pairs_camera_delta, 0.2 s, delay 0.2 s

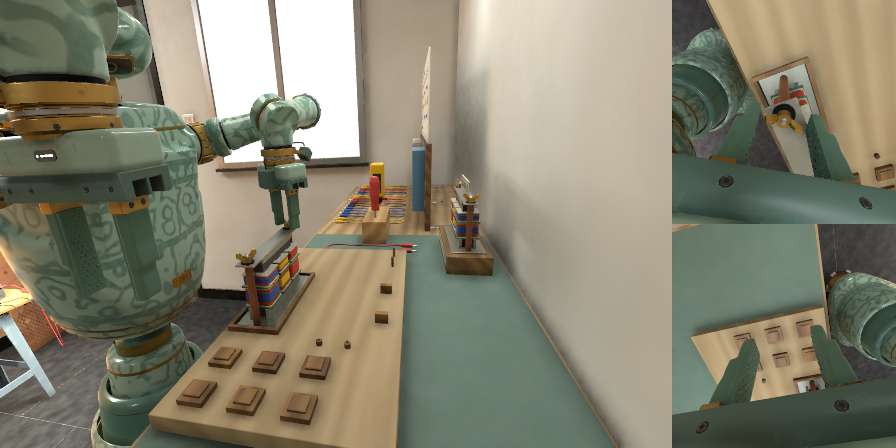R -185 48 273, 7 95 29, -97 0 23, 49. L -105 -6 686, 7 96 29, 69 16 -71, 44. Base. Camera 348, -7 -95 -29

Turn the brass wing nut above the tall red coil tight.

R: position x=+0 y=+0 z=+0 | L: position x=+1 y=+0 z=+1 rotation rx=-3.6 ry=-49.4 rz=-14.5 grip=-27 | base forward=+0 left=+0 turn_left=+0.0
